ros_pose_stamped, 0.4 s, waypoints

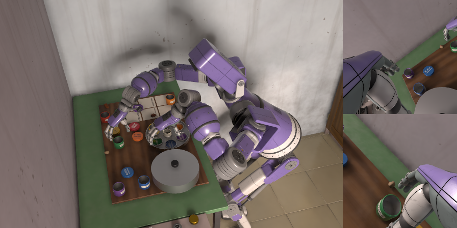R 650 -106 88, -1 0 -100, 93 35 -1, 83, tips 15 -2 125, 23 96 126, 6 95 126, -10 40 66. L 452 168 296, 0 0 -100, -100 0 0, 96, tips 15 12 123, 21 -106 124, 4 -106 125, -13 -107 122. Base. Camera 572 1262 1396, -10 -74 -67, -98 18 -5
right_pose: {position: {x: 0.6498, y: -0.1062, z: 0.0876}, orientation: {x: -0.568, y: -0.823, z: 0.003, w: 0.005}}
right_gripper: {position: 0.0827}
right_thumb: {thumb_x: 0.0154, thumb_y: -0.0022, thumb_z: 0.1247}
right_index: {index_x: 0.0234, index_y: 0.0958, index_z: 0.1257}
right_middle: {middle_x: 0.0064, middle_y: 0.0953, middle_z: 0.1256}
right_ring: {ring_x: -0.0099, ring_y: 0.0401, ring_z: 0.0659}
left_pose: {position: {x: 0.4523, y: 0.1684, z: 0.2956}, orientation: {x: -0.707, y: 0.707, z: 0.000, w: 0.000}}
left_gripper: {position: 0.0960}
left_thumb: {thumb_x: 0.0151, thumb_y: 0.0120, thumb_z: 0.1231}
left_index: {index_x: 0.0211, index_y: -0.1057, index_z: 0.1242}
left_middle: {middle_x: 0.0040, middle_y: -0.1062, middle_z: 0.1253}
left_ring: {ring_x: -0.0125, ring_y: -0.1069, ring_z: 0.1215}
base: {forward: 0.0000, left: 0.0000, turn_left: 0.000}

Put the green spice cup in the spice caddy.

right_pose: {position: {x: 0.6627, y: -0.1030, z: 0.0787}, orientation: {x: -0.568, y: -0.823, z: 0.000, w: 0.001}}
right_thumb: {thumb_x: 0.0154, thumb_y: -0.0021, thumb_z: 0.1247}
right_index: {index_x: 0.0234, index_y: 0.0954, index_z: 0.1256}
right_middle: {middle_x: 0.0063, middle_y: 0.0949, middle_z: 0.1256}
right_ring: {ring_x: -0.0099, ring_y: 0.0400, ring_z: 0.0658}
left_pose: {position: {x: 0.4522, y: 0.1683, z: 0.2957}, orientation: {x: -0.707, y: 0.707, z: 0.000, w: 0.000}}
base: {forward: -0.0001, left: -0.0001, turn_left: 0.000}
